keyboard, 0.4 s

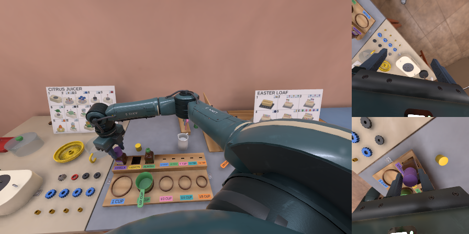R -259 444 320, 0 100 -1, 28 0 96, 40. L -505 164 3, 1 100 -1, -77 0 -64, 110. Base. Head -40 38. Camera 565, 0 61 79, 100 0 0

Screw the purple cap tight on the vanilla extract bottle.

R> f4 x40
